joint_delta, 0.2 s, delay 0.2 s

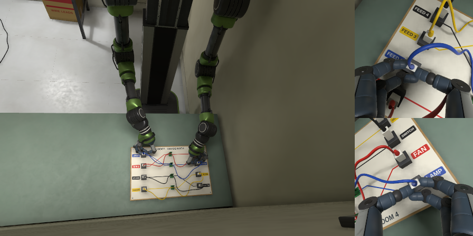R joints -11 -8 95 38 -37 96, 552 -114 33, 55 -8 -83, -41 -90 -18, 0, tips 0 -8 129, 12 16 132, -12 -2 127. L joints -4 3 86 31 -50 95, 613 176 31, 45 20 -87, 41 -91 0, 0, tips 0 8 127, 12 -17 132, -12 2 126. Torso joints 698. Base. Camera 844 -161 1162, -40 20 -89, 8 98 18

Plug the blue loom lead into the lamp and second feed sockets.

R504499499506499492504t500496500i500503500m500503500 L504499505501496497521t500514503i500497499m500479505 B500500500
